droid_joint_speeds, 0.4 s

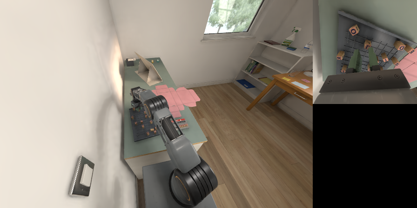R joints -17 65 54 2 59 -20, 650 184 63, 3 4 -100, 59 -81 -1, 21. Torso joints 517. Base. Head -11 46. Camera 20 151 746, 68 -14 -72, -20 -98 0

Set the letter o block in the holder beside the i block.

[-0.08, 0.52, -0.97, 0.00, 0.44, -0.50, 0.78, 0.000, 0.000, 0.000, 0.000, 0.00, 0.00]
